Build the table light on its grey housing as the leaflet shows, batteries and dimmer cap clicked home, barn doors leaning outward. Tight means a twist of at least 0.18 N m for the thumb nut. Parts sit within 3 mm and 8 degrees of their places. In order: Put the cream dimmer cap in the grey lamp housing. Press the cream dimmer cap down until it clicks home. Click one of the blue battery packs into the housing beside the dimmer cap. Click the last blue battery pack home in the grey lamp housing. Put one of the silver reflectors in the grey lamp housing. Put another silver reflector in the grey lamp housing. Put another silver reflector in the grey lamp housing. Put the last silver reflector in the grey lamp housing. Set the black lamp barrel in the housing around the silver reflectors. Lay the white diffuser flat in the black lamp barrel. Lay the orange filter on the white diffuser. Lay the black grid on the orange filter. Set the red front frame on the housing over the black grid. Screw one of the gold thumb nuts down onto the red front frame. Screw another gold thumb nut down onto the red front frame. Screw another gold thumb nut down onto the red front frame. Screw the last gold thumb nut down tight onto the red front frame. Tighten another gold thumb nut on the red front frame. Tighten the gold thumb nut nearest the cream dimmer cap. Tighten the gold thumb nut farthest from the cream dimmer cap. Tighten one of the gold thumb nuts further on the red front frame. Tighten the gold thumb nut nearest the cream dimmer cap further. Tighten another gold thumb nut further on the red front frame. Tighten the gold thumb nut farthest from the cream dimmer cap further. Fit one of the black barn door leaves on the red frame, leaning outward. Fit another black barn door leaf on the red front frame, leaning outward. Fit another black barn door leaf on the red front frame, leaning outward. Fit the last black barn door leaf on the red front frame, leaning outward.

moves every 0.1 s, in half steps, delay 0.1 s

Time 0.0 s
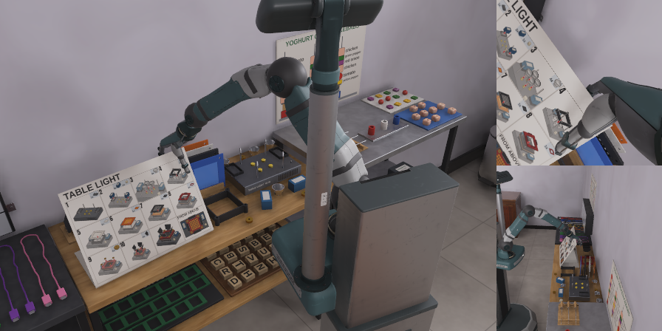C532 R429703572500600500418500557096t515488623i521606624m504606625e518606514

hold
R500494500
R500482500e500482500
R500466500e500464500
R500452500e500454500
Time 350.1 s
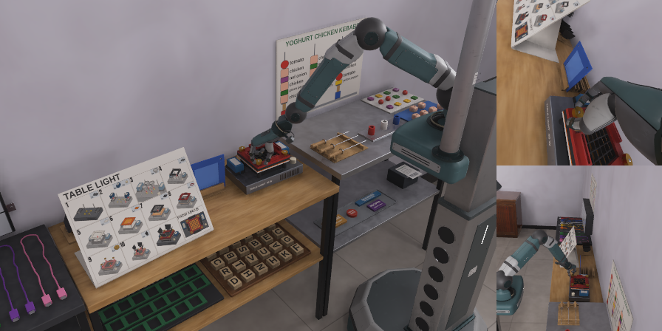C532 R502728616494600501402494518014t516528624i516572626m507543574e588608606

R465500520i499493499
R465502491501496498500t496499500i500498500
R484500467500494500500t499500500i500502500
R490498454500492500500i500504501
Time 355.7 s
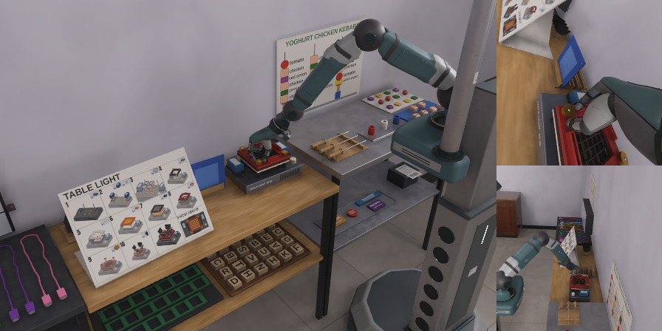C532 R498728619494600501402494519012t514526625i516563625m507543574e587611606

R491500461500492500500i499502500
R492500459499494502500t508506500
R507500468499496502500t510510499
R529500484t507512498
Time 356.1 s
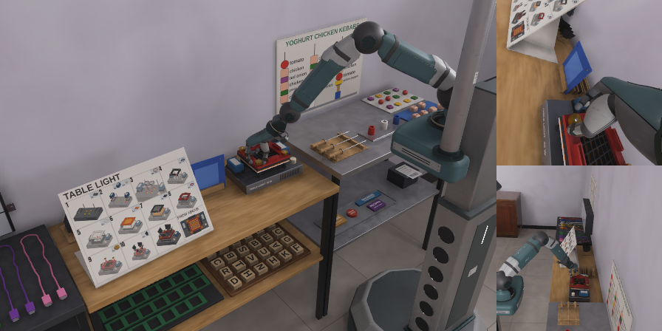C532 R497728612494600501401494515017t514522625i515566625m507543574e586611603

R531500509500502500500t502505499
R515498531500506500500t498499500
R507500538500508500500
R507502538500506500500i500497500
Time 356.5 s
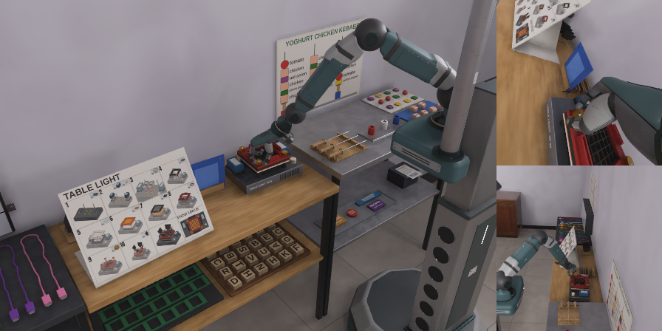C532 R501728614494600501402494516011t517530624i515568625m507543574e588609604

R491500531500504500500
R469500515
R472502490501498498500
R484498471500494500500i500503500
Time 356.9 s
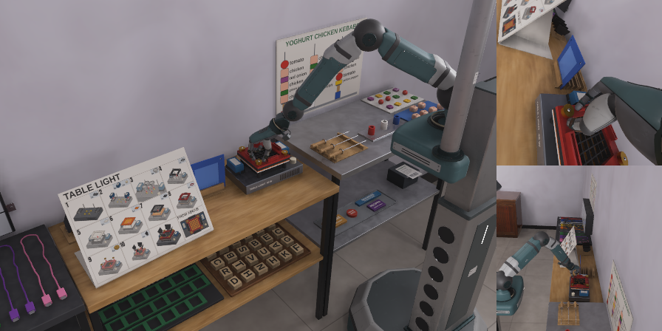C532 R499728620494600501402494519010t515528624i515563625m507543574e587611606

R491498461500492500500i500502500
R492500459499494502500t508506500
R507500468499496502500t510510500
R529500484t508512499
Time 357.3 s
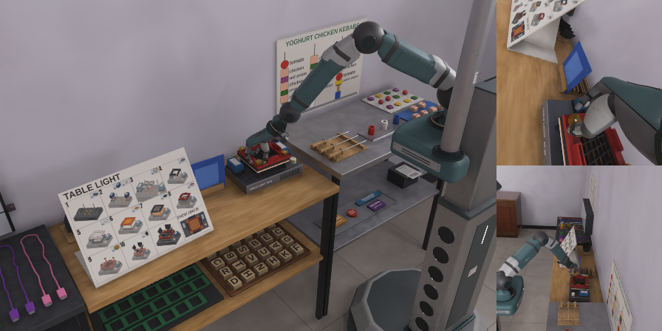C532 R497728612494600501401494515017t514522625i515566625m507543574e586610603

R530500511500502500500t502505499
R515498531500506500500t498499500
R507500538500508500500
R507502538500506500500
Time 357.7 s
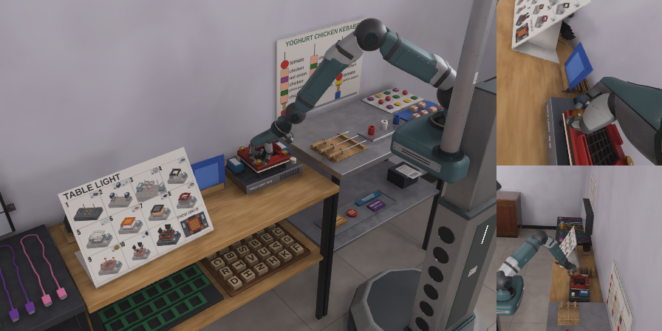C532 R501728614494600501402494516010t517530624i515568626m507543574e588609604

R492500529500504500500i500497500
R469500515
R472502490501498498500
R484498471500494500500
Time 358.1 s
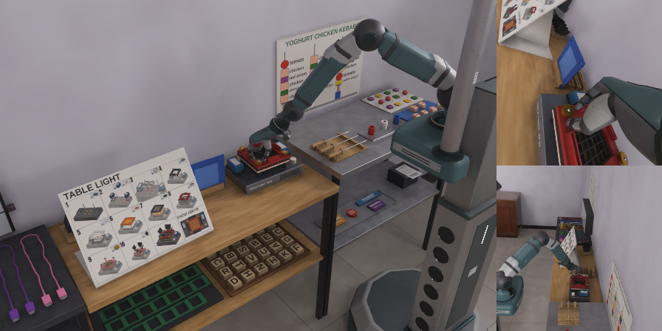C532 R499728620494600501402494519011t515528625i516564625m507543574e587610606

R491498461500494500500
R492500459500494500500t508506500
R507500468t510510499
R529500484t507512498
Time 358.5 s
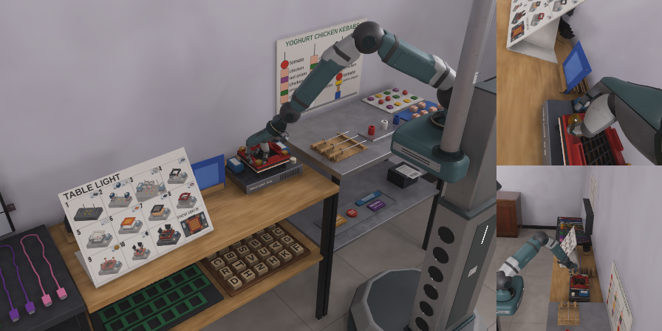C532 R497728612495600501401495515017t514522625i515565626m507543574e586610603

R530500511499502502500t501504499
R515498531500506500500t498499500
R507500538500506500500
R507502538500506500500
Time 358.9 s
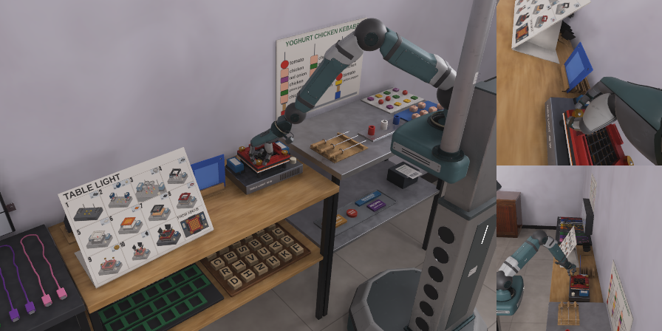C532 R501728614494600501402494516011t517530624i516568626m507543574e588609604

R492500529
R468500514i500497499
R472502490500498500500i500499499
R486498472500494500500
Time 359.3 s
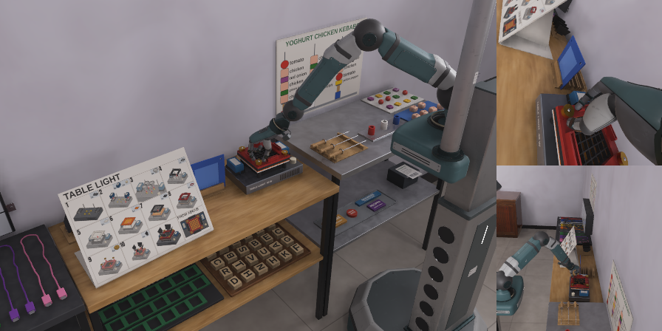C532 R499728620494600501402494519011t515528624i516564625m507543574e587611606

R491498461500494500500
R490500458500494500500t509505500
R509500465t513508500
R528498480t515513499
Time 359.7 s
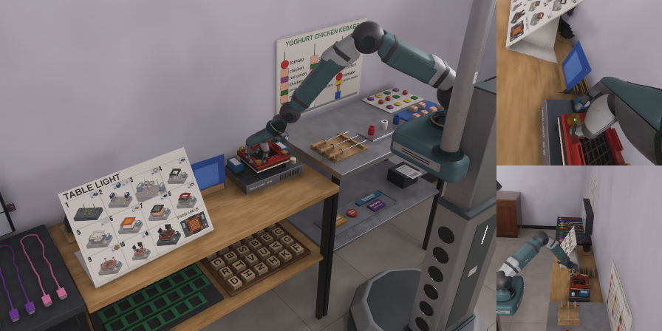C532 R497728613495600501401495514019t511520625i515565625m507543574e586610603

R529500508500502500500t505507499
R514498532500506500500t499500500
R508502541500508500500t497498501
R508502541500508500500t497498500
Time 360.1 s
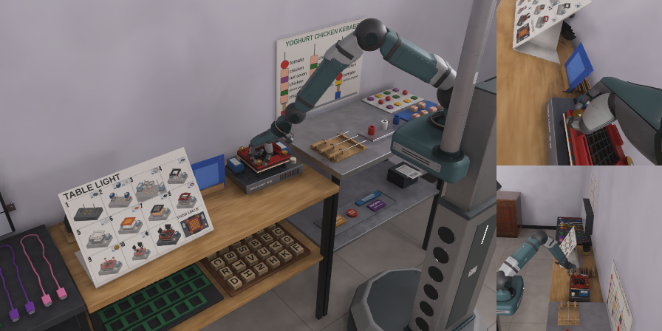C532 R501728614494600501401494516010t519530624i516567625m507543574e588609604

R492500529t498499500i500497500
R468498514i500497500
R470500489500498500500
R486498472500494500500i500502500
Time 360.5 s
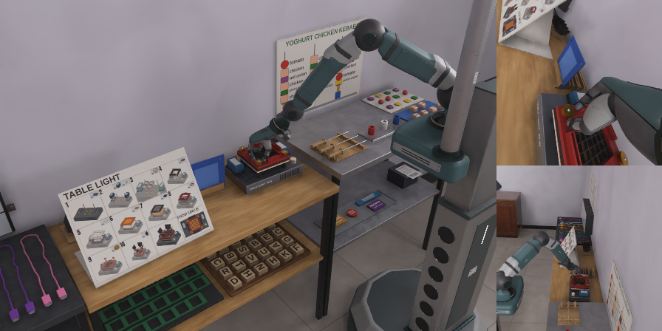C532 R499728620494600501402494519011t515527624i516564625m507543574e587611606

R491500461500492500500
R492500459500494500500t507507499i500501500
R508500466499496502500t510510499
R527498483t508512499
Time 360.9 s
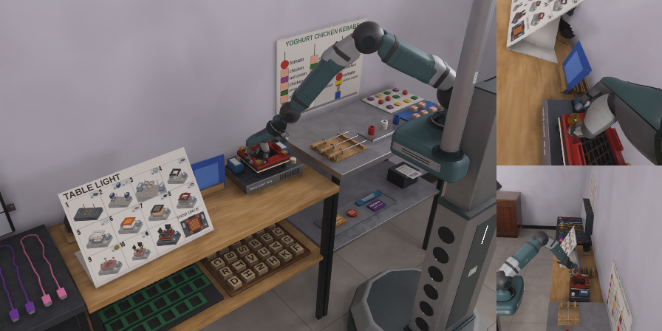C532 R497728613495600501401495515019t510520625i516566625m507543574e586611603

R530500511500502500500t502505499
R515498531500506500500t499499500
R507502538500508500500t498497500
R507502538500508500500i499498500
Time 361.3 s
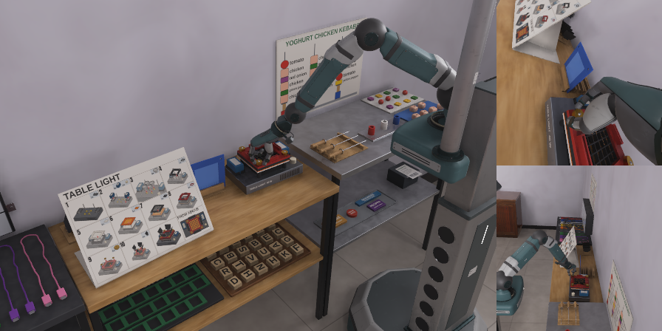C532 R501728614494600501401494516010t517530624i516568626m507543574e588609604

R491500531i500496500
R469498517
R471502507i500499500
R486500503
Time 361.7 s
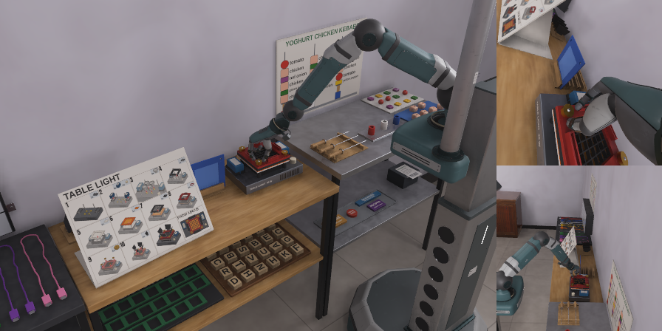C532 R499728620494600501402494519011t516527624i516563625m507543574e587610606

R497498503500500500500t501504500i498506500
Rt501505500i498507501
Rt502506500i498507501
Ri498508501
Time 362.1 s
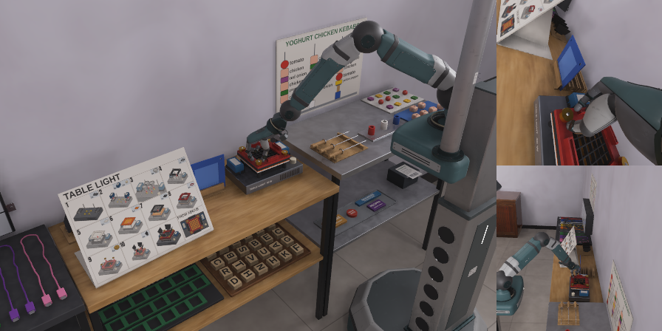C532 R497728620495600501402495519013t513524625i516562624m507543574e586611606

R496500500t503506499i498508501
R499500487499498502500t503507499i498509501
R499500471499494502500t504507499
R495500461500492500500t506508499i500501500
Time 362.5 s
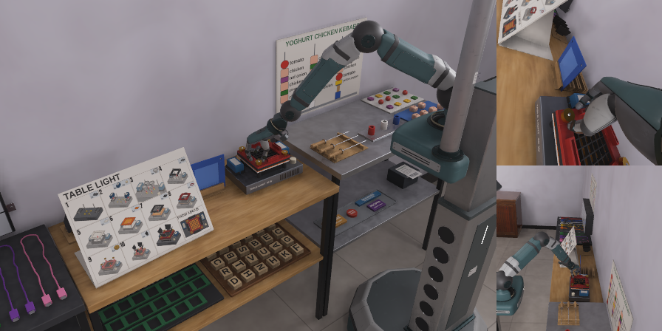C532 R498728617494600501402494518017t510525625i514570626m507543574e587611605

R492500457500494500500t509508499i501497500
R508498466499496502500t511511499i501496500
R529498484t508512498
R530498511500502500500t500501500i500498500
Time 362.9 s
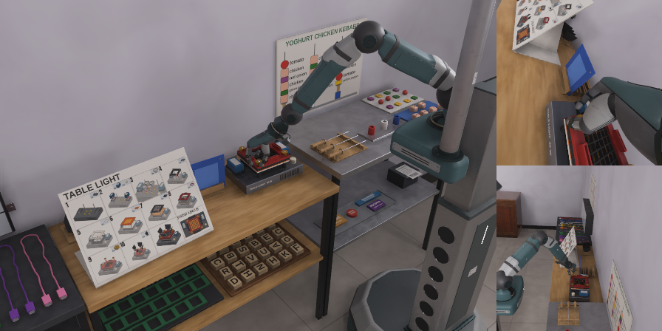C532 R500728611494600501401494514007t519533624i515567626m507543574e587609603

R515500531500506500500t497496501
R506502540500508500500t496494501
R508502541498508499500i499496499
R493500532i500493499
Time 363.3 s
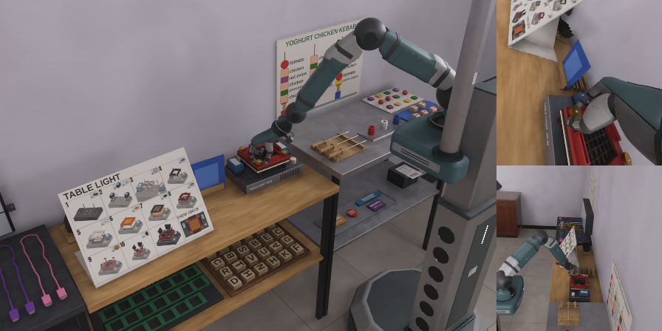C532 R502728618494600501402494519013t516528625i515570626m507543574e588608605

R469498515i500493499
R471502492501496498500i500498500
R486500472500494500500i500501500
R493498462499492502500t502503499
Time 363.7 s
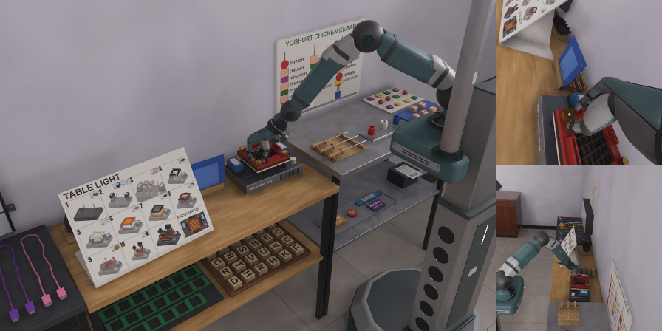C532 R498728618495600501402495518015t512524625i515564625m507543574e587611606

R492498459499494502500t505505499
R509500469500496500500t507508499
R532500486t504509499
R530498511500502500500t501503500
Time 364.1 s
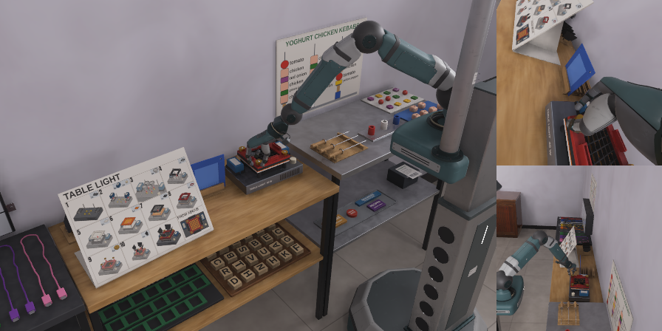C532 R500728611495600501401495514011t516529624i515566625m507543574e587609603

R513498530500506500500t499499500
R506502540500508500500
R510502542500508500500
R493500532i500493499
